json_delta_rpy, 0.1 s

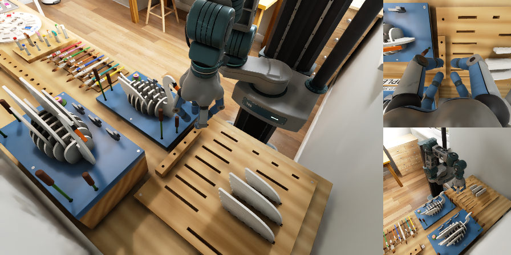R 466 -79 1037, 0 -1 -100, 71 70 0, 30, tips 0 -24 158, 24 0 157, 0 25 158, -25 0 157. Base. Camera 802 110 1491, -52 -31 -80, -59 81 7

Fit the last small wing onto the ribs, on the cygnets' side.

{"arm": {"position": {"x": -0.8, "y": 26.0, "z": -6.9}}}
